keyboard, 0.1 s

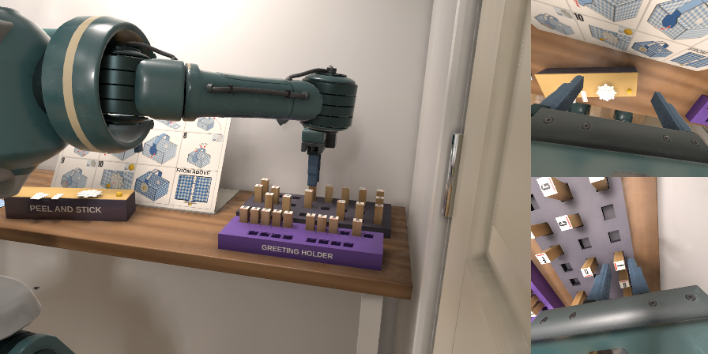R 119 282 1042, 0 100 1, 25 -1 97, 28. L -321 204 988, 0 100 -1, 97 0 -24, 110. Base. Camera 353, 1 26 97, 100 -3 0

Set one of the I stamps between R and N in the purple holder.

R> f5
